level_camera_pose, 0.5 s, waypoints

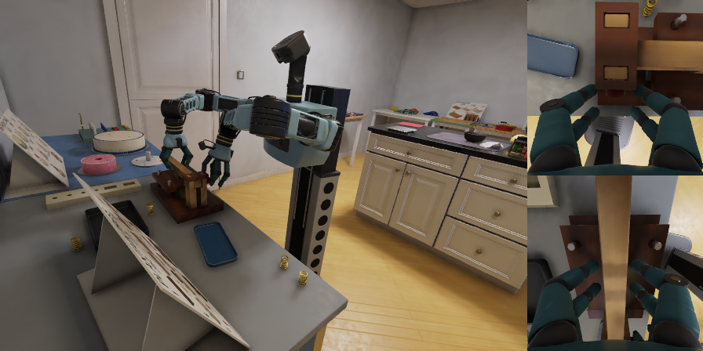R -321 369 938, 0 100 0, 78 0 62, 42, tips 19 -29 131, 19 29 131, -19 29 131, -19 -29 131. L -163 376 839, -27 94 -21, -63 0 78, 45, tips 19 31 131, 19 -31 131, -19 -31 131, -19 31 131. Base. Camera 494, 3 38 92, 100 -7 0
R420592484500600500578500562042t500500500i500500500m500500500r500500500 L459594460473594479437500578045t500500500i500500500m500500500r500500500 B500500500

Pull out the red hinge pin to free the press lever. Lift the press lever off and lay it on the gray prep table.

R420592484500600500579500562021t500508499i500489499m500489499r500511499 L459594460473594479437500578022t500489500i500510500m500510500r500490500
